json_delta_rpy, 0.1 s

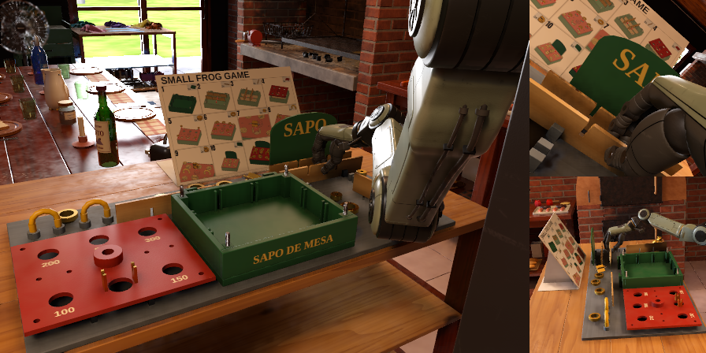R 797 -186 55, 35 8 -93, 91 22 36, 1, tips 20 46 148, 30 66 150, 9 66 149, -13 49 71. Base. Camera -282 308 522, 88 -27 -39, -28 -96 3

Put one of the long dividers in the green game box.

{"arm": {"position": {"x": 1.0, "y": 0.7, "z": 0.5}, "grip": 0.00, "ring": {"ring_x": 0.0, "ring_y": 0.8, "ring_z": -1.6}}}
